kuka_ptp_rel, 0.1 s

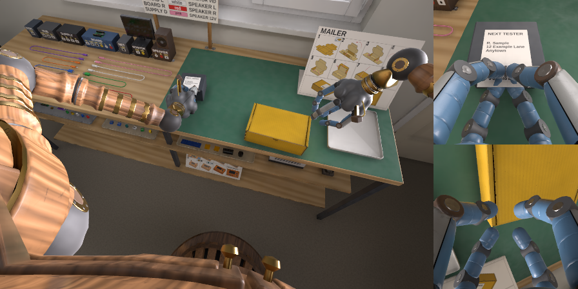R joints 58 79 -94 98 97 -70 -4, 696 -227 917, 2 42 -91, 74 60 30, 36, tips 0 -28 179, 28 0 178, 0 27 179, -28 0 179. L joints 57 83 -134 116 -14 -67 -106, 747 328 839, 90 12 -42, 39 -66 64, 6, tips 0 15 179, 16 1 179, 0 -12 180, -12 0 180. Torso joints 314. Base. Camera 102 18 1543, 50 14 -86, 26 -97 0

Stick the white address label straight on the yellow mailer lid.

L: GRIP(0.0)
L: SET_thumb({thumb_x 0.0, thumb_y -2.2, thumb_z -0.9})
L: SET_index({index_x -3.5, index_y 0.0, index_z -2.3})
L: SET_middle({middle_x -0.1, middle_y 3.1, middle_z -1.6})
L: SET_ring({ring_x 3.0, ring_y -0.2, ring_z -2.6})
